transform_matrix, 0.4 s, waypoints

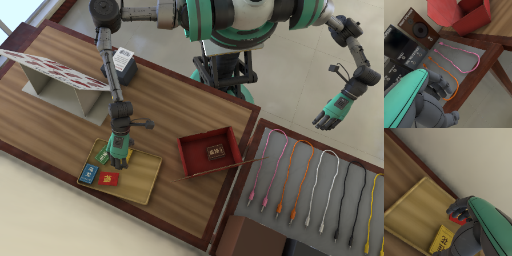R 476 -541 82, -1 1 -100, 91 -42 -1, 78, tips 15 0 124, 21 93 125, 4 93 125, -13 94 122, -27 91 108. L 481 240 110, 12 -2 -99, -58 81 -9, 35, tips 15 -22 124, 21 -72 125, 4 -72 125, -12 -72 121, -27 -74 109. Base. Camera 720 -365 975, -32 9 -94, 19 98 3
right matrix: 0.420 0.907 -0.007 0.476 0.907 -0.420 0.005 -0.541 0.002 -0.008 -1.000 0.082; gripper: 0.078; thumb: 0.015 0.000 0.124; index: 0.021 0.093 0.125; middle: 0.004 0.093 0.125; ring: -0.013 0.094 0.122; little: -0.027 0.091 0.108
left matrix: -0.805 -0.581 0.122 0.481 -0.587 0.809 -0.020 0.240 -0.088 -0.088 -0.992 0.110; gripper: 0.035; thumb: 0.015 -0.022 0.124; index: 0.021 -0.072 0.125; middle: 0.004 -0.072 0.125; ring: -0.012 -0.072 0.121; little: -0.027 -0.074 0.109
base: 0.000 0.000 0.000

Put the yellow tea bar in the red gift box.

right matrix: 0.475 0.880 -0.009 0.466 0.880 -0.475 -0.003 -0.576 -0.007 -0.006 -1.000 0.070; little: -0.028 0.094 0.107
left matrix: -0.805 -0.581 0.121 0.480 -0.587 0.809 -0.019 0.240 -0.087 -0.087 -0.992 0.109; thumb: 0.016 -0.022 0.125; index: 0.022 -0.072 0.126; middle: 0.004 -0.071 0.125; ring: -0.012 -0.072 0.122
